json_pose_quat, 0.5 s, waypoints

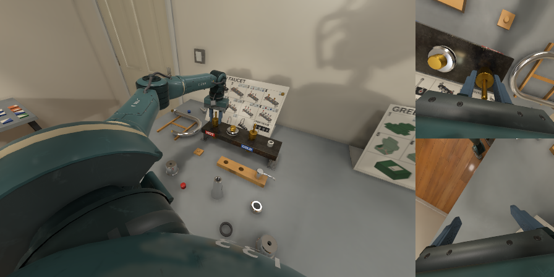R 418 -308 394, 0 1 -100, 42 91 1, 110. L 546 497 127, 0 0 -100, -37 93 0, 36. Base. Head 47 40. Camera 87 62 533, 52 56 -64, 73 -68 0
{"right": {"position": [0.418, -0.308, 0.394], "rotation": [0.000, -0.215, -0.977, -0.003], "gripper": 0.110}, "left": {"position": [0.546, 0.497, 0.127], "rotation": [0.000, -0.187, 0.982, 0.000], "gripper": 0.036}, "base": [0.000, 0.000, 0.000], "head": [0.823, 0.700]}

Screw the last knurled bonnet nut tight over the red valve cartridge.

{"left": {"rotation": [0.001, -0.277, 0.961, 0.000], "gripper": 0.051}, "head": [0.821, 0.699]}
